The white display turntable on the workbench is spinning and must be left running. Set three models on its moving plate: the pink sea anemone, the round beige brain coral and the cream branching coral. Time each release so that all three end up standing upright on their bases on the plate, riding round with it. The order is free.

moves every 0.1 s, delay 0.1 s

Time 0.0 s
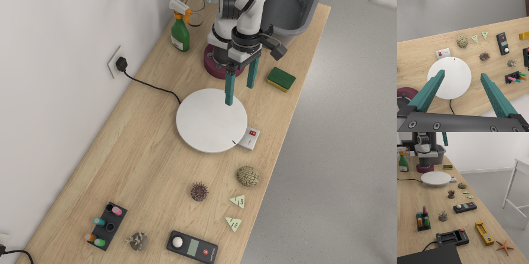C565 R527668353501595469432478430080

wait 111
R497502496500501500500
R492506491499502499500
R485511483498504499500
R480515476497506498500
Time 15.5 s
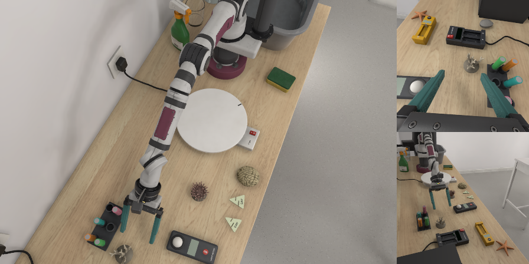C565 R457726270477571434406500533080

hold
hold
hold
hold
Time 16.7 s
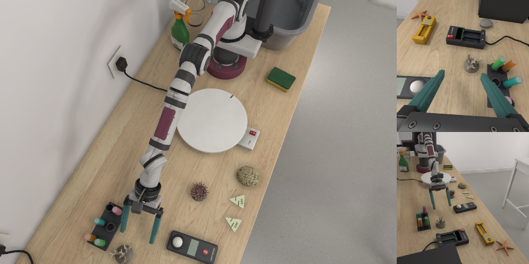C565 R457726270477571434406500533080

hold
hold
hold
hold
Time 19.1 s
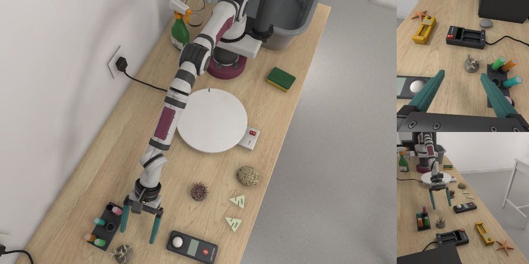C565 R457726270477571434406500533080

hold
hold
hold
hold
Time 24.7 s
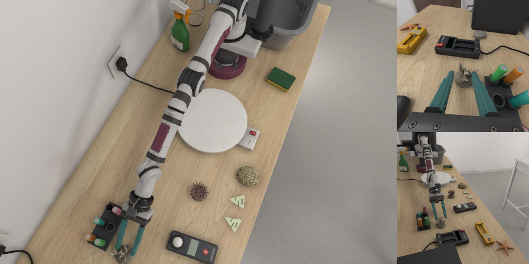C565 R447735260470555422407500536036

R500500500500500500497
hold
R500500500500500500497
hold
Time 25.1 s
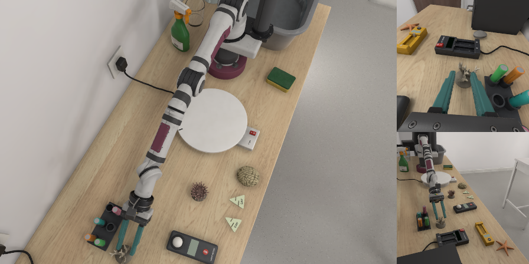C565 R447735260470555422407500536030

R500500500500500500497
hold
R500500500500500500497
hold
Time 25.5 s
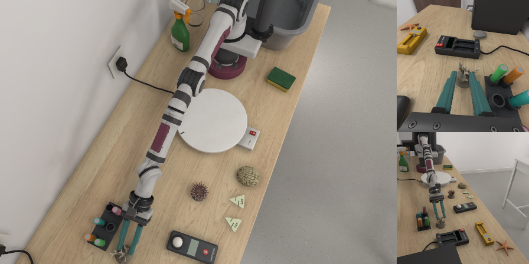C565 R447735260470555422407500536025

R500500500500500500497
hold
R500500500500500500497
hold
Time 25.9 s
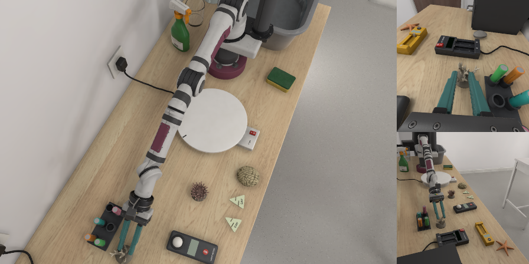C565 R447735260470555422407500536024

hold
hold
hold
hold
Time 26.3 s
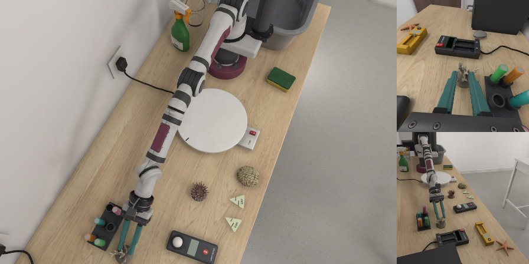C565 R447735260470555422407500536024

hold
hold
hold
hold
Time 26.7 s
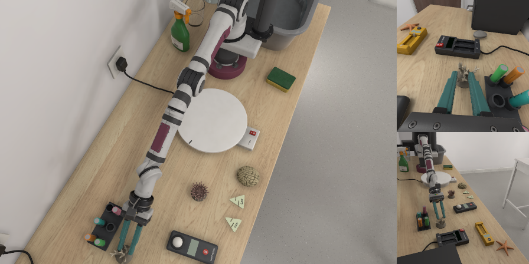C565 R447735260470555422407500536024

hold
hold
hold
hold
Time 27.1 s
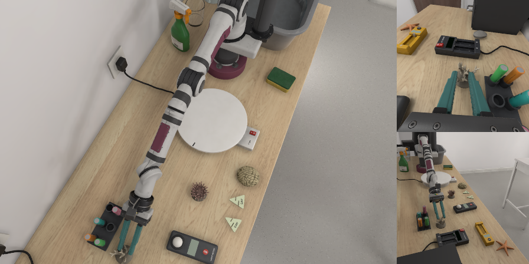C565 R447735260470555422407500536024

hold
hold
hold
hold
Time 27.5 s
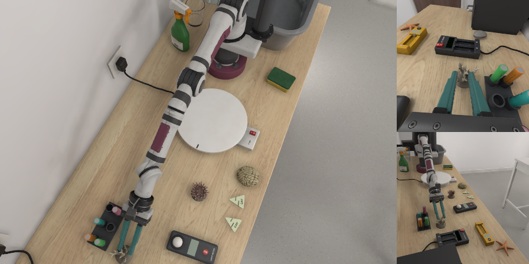C565 R447735260470555422407500536024

hold
hold
hold
hold
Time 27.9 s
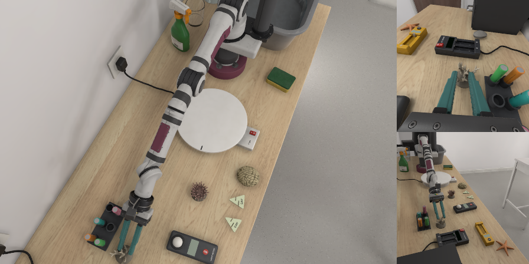C565 R447735260470555422407500536024

hold
hold
hold
hold
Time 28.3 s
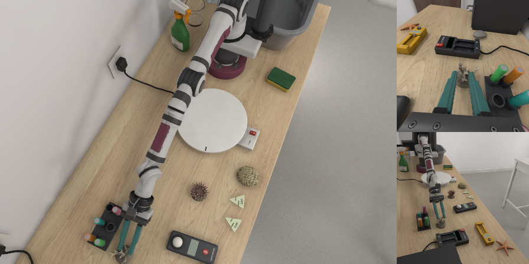C565 R447735260470555422407500536024

hold
hold
hold
hold
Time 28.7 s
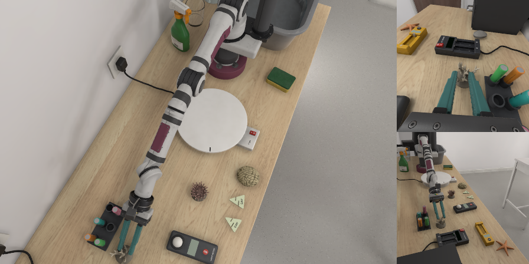C565 R447735260470555422407500536024

hold
R500494501
R501486502
R503473505502498501497
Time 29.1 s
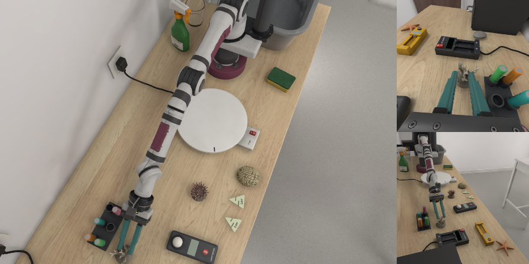C565 R448733260470555422407500536024

R506464509505495502500
R510462518509491503500
R515466527512488504500
R519476533513486503500
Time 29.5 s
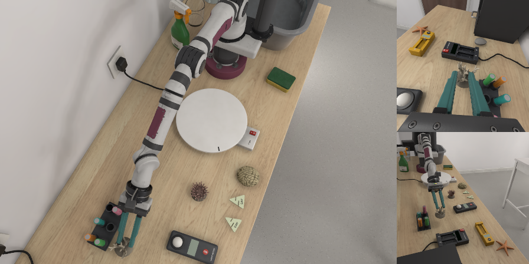C565 R451719266475560424404493527024

R521485536513486502500
R522493537512485501500
R522498537511484501500
R522500536509483501500
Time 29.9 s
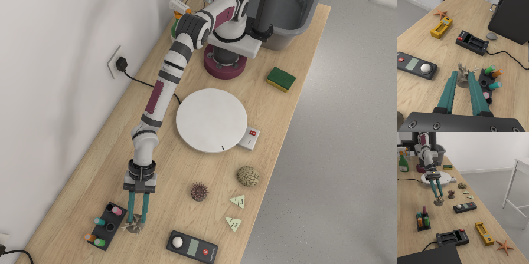C565 R459713281487572432401487505024

R522501536508482500500
R522502536507482499500
R522502537506482499500
R522501537504481499500
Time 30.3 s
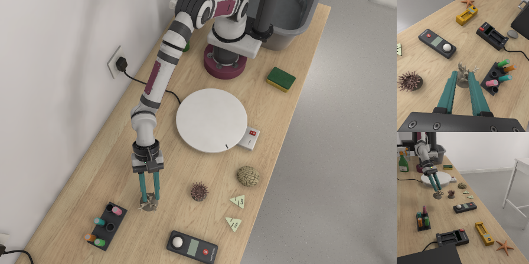C565 R468713296503579438403487479024

R523500537502481498500
R524500538501481497500
R525500540499481496500
R526500542497482495500
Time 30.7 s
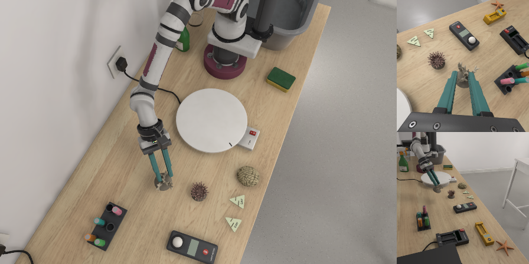C565 R478713312521579443412489454024

R528499544495483494500
R529499546493485493500
R530499548492487491500
R530499549492491490500
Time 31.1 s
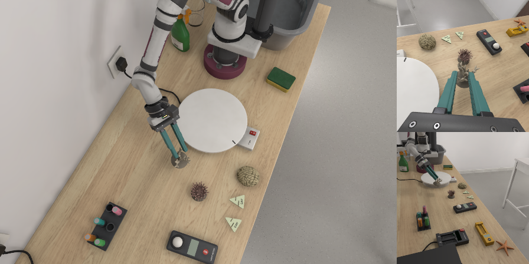C565 R489713331540571442424491436024

R529500548493495490500
R527503544495499489500
R523504538497501489500
R517504528499502491500
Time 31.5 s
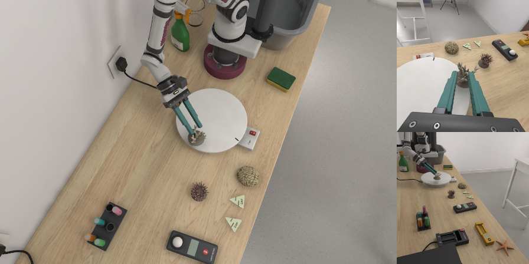C565 R500714350551559437425495434024

R511504517500502494500
R505502508
hold
hold
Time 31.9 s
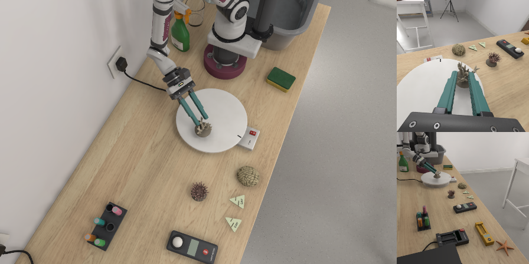C565 R504715357554555436423500436024

hold
hold
hold
hold
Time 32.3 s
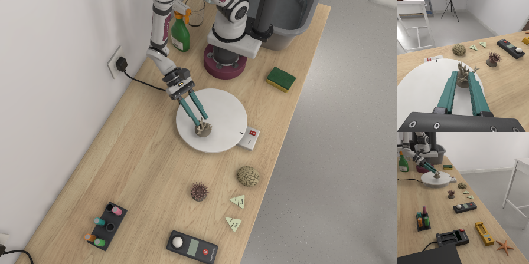C565 R504715357554555436424500436024

hold
hold
hold
hold
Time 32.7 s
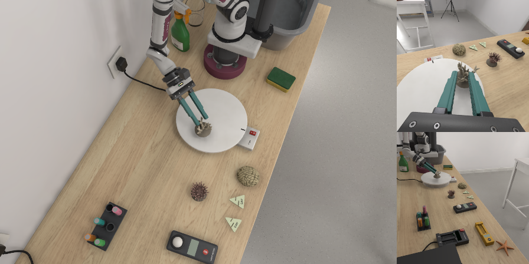C565 R504715357554555436424500436024

hold
hold
hold
hold
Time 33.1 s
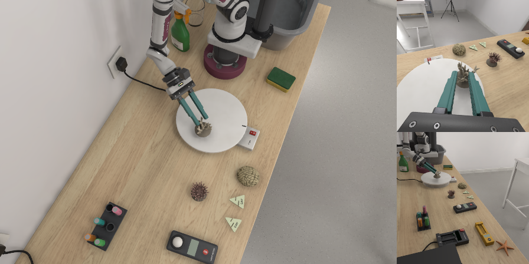C565 R504715357554555436424500436024

hold
hold
hold
hold
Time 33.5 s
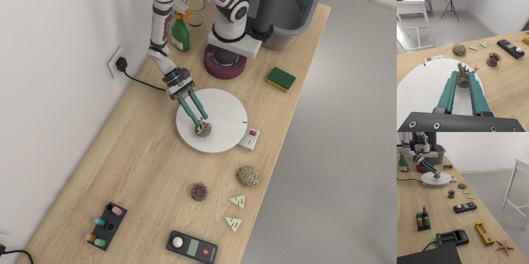C565 R504715357554555436424500436024

hold
hold
hold
hold
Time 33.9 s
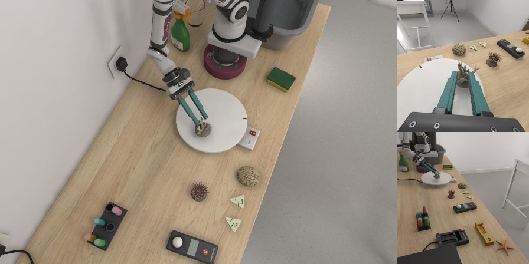C565 R504715357554555436424500436024

hold
hold
hold
hold
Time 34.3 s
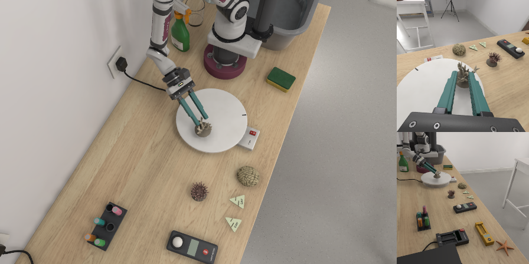C565 R504715357554555436424500436024

hold
hold
hold
R500504500
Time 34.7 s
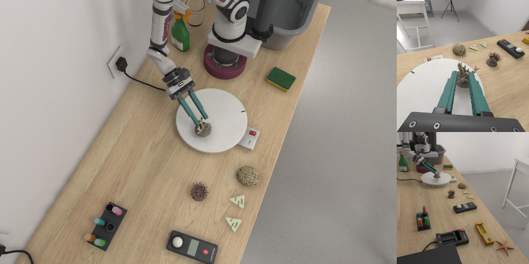C565 R504715357554555436424500436024

R501509500
R502515500
R503517499
R504513498
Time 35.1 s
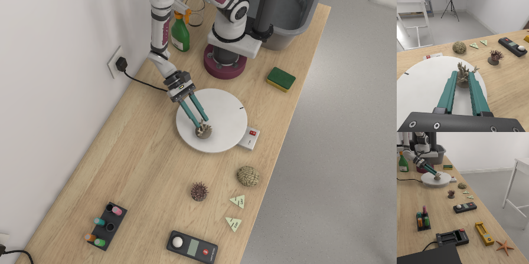C565 R505719357554555436424500435024

R505508498
R505503499
R504501498500500500540
R504500498500500500540
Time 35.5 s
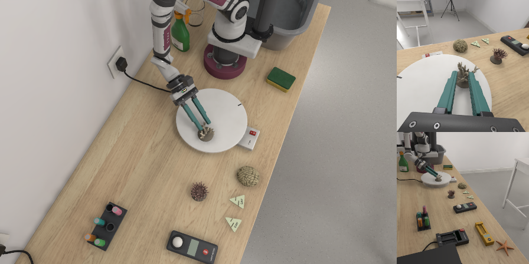C565 R507722356554555436424500436024

R504500499500500500540
R505500499500500500540
R505499499500500500538
R505493499
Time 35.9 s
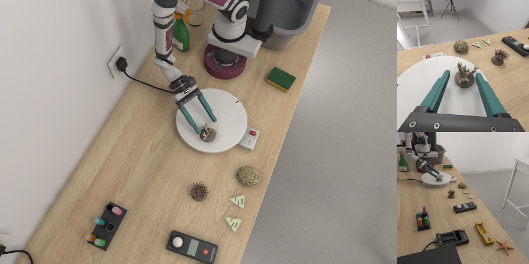C565 R509722355554555436424500435064

R505486499
R505474499
R507464496500500500500
R517466485503500502500
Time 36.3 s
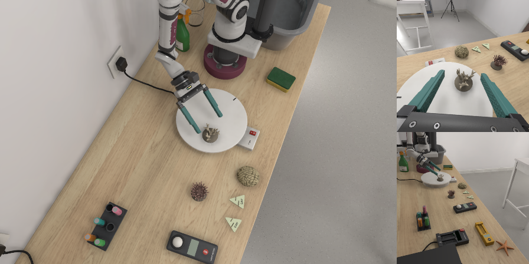C565 R511714355554555436423500436080

R529475473506500505500
R535487465508501506500
R535498461510501507500
R535507460511501508500
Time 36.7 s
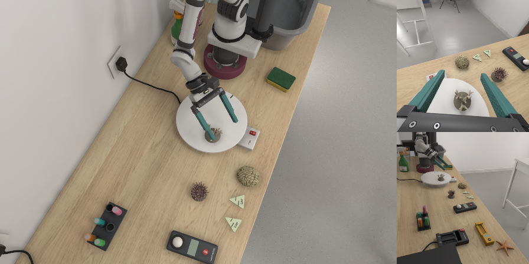C565 R523706343548565442423501436080

R534514462511501509500
R530525466510502509500
R525535471510502509500
R519540478509501508500
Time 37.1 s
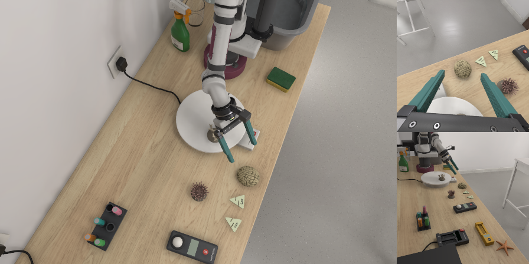C565 R536714328538580453422501438080

R513539485506501506500
R507530491504501503500
R504519494502501502500
R502510497501500501500
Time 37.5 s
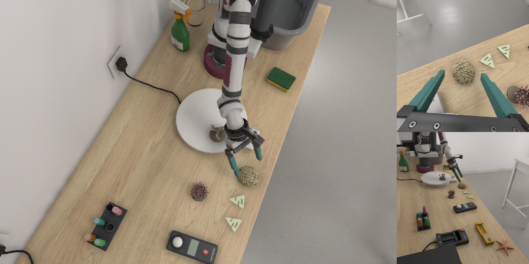C565 R541728322531586461421500439080

hold
hold
hold
hold
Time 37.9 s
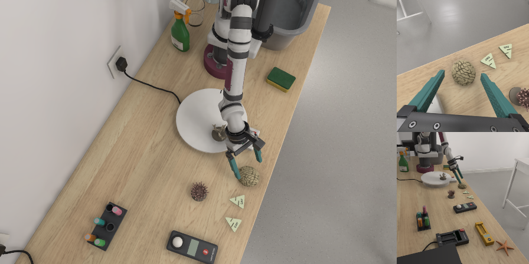C565 R542730322531587461421500439080

R500506498
R501513496
R502522494
R503528493
